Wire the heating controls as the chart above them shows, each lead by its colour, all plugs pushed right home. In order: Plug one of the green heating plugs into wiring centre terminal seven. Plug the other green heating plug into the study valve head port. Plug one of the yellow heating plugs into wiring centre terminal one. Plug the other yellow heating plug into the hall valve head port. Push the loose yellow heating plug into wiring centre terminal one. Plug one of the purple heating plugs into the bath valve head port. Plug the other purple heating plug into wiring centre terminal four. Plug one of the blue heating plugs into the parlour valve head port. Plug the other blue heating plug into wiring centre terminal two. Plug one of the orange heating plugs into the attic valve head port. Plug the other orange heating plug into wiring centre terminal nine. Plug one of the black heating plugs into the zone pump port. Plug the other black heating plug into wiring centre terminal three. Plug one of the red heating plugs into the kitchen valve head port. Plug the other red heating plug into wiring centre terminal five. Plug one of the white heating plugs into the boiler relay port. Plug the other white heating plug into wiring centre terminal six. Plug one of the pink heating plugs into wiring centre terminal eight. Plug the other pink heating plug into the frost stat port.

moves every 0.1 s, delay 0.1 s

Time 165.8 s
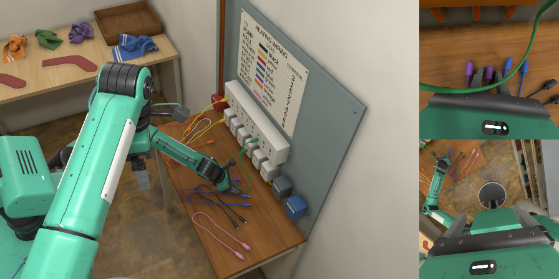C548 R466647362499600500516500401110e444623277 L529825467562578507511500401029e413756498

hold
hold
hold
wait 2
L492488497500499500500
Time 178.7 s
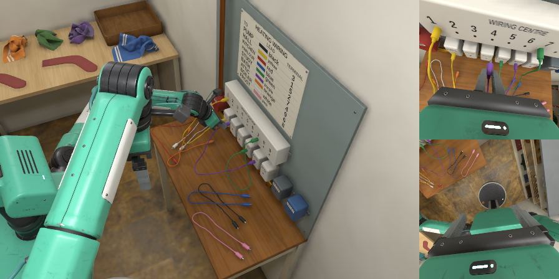C548 R466647362499600500516500401110e444623276 L516755499557578526542500409013e397729510

hold
hold
L498498499
hold
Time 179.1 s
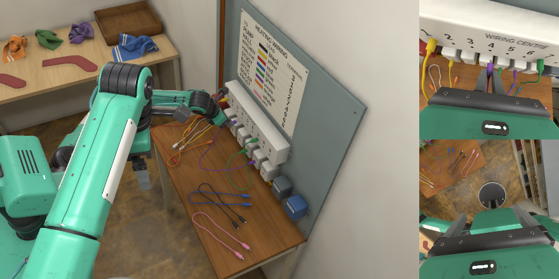C548 R466647362499600500516500401110e444623276 L521755501557578527542500409013e401731509

hold
hold
hold
hold
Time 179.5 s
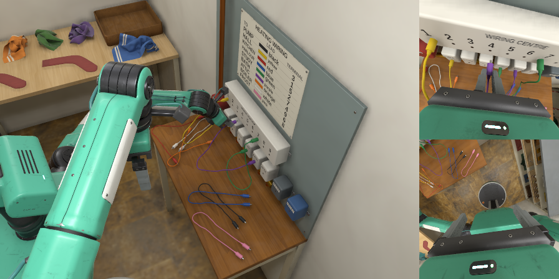C548 R466647362499600500516500401110e444623276 L521755501557578527542500409013e401731509

hold
hold
hold
hold
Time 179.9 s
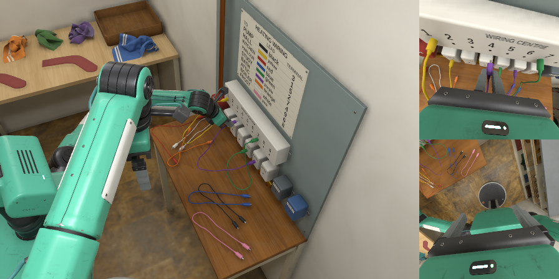C548 R466647362499600500516500401110e444623276 L521755501557578527542500409013e401731509

hold
L503497504498500504500
L508495508496501507500
L510495508497501506500
